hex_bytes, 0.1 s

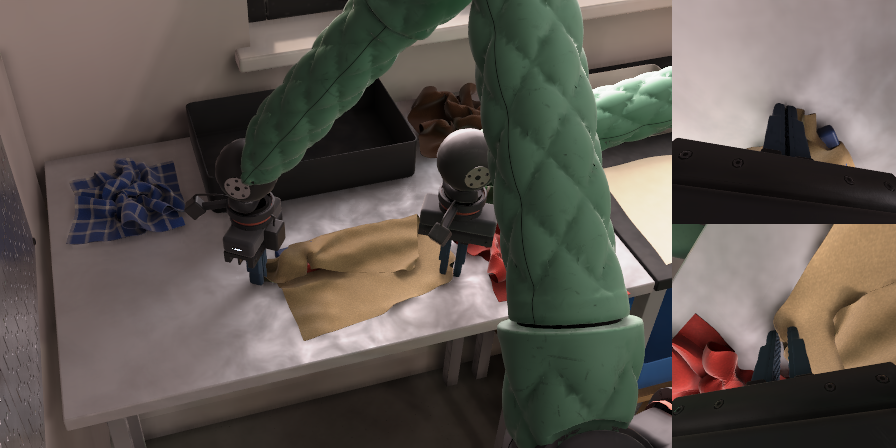R 180 930 965, -3 100 0, -97 -3 25, 10. L -121 930 946, 1 100 3, 34 -3 94, 2. Camera 943, 0 66 75, 100 0 0

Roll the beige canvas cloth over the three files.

8008117FF800800800F117FE80E80B7F17F57FDFFF
